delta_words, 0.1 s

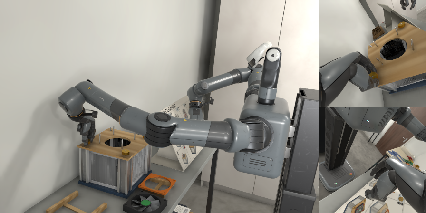R 220 561 1386, 0 100 0, -1 0 -100, 44, tips 17 16 123, 26 77 124, 6 77 124, -13 40 66. L -262 501 1125, -1 100 1, -17 1 -99, 20, tips 18 -28 124, 25 -64 125, 6 -66 125, -14 -42 56. Base. Camera 697, 2 29 96, 100 -6 0

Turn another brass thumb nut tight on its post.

R right 0 open 1t499500500i500500500m500500500r500500499 L left 2 up 1 away 1 ccw 2 close 15t499493498i500504499m500505498r500499500 B500500500
